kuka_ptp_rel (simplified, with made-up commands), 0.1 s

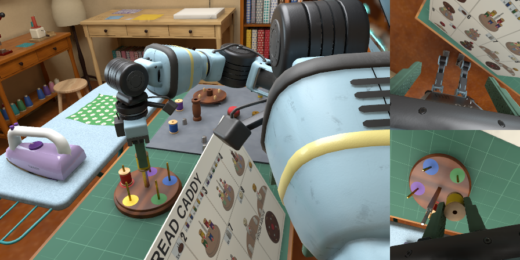R joints -41 139 85 78 102 -100 29, 590 -293 157, 0 0 -100, -13 99 0, 31. L joints 144 18 -64 102 -59 115 -83, 362 54 299, 0 0 -100, 0 -100 0, 110. Torso joints 356. Base. Camera 492 327 592, -5 -86 -52, -99 10 -7

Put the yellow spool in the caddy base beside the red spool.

R: PTP_REL {A1 -0.49, A2 2.32, A3 -0.33, A4 -4.53, A5 -0.21, A6 -0.03, A7 -1.94}
R: GRIP(26.6)
L: PTP_REL {A1 0.45, A2 -0.09, A3 0.21, A4 -0.27, A5 0.25, A6 0.24, A7 0.05}
SET_torso({t1 -2.8})
